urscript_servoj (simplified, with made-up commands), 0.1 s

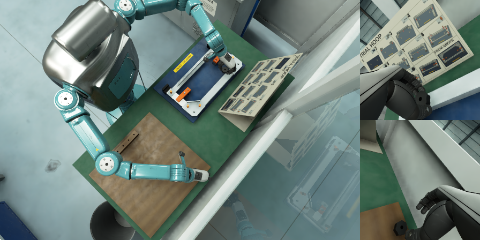R joints 88 36 -83 58 75 -50 12, 696 -276 106, 0 0 -100, 98 22 0, 49, tips 15 15 125, 21 79 125, 4 79 126. L joints 80 54 -76 95 55 -62 44, 600 300 111, 0 0 -100, -100 1 0, 28, tips 15 -25 124, 21 -67 125, 4 -68 125. Torso joints 286. Base. Camera 598 -297 1201, -9 21 -97, 91 42 0
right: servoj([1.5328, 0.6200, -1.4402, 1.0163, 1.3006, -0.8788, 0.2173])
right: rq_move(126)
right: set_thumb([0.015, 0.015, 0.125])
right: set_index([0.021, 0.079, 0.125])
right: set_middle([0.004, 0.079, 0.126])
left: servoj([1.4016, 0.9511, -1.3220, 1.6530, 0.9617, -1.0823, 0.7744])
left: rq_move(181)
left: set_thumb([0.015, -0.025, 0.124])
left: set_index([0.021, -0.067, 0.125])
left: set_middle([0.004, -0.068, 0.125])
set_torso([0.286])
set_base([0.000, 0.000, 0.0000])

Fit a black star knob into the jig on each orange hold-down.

right: servoj([1.5218, 0.6173, -1.4400, 1.0108, 1.2970, -0.8679, 0.2158])
right: set_thumb([0.016, 0.015, 0.124])
right: set_index([0.021, 0.078, 0.125])
left: servoj([1.3977, 0.9622, -1.3208, 1.6754, 0.9481, -1.0944, 0.8038])
left: rq_move(222)
left: set_thumb([0.017, -0.045, 0.119])
left: set_index([0.021, -0.054, 0.122])
left: set_middle([0.005, -0.062, 0.123])
set_base([0.000, 0.000, -0.0002])
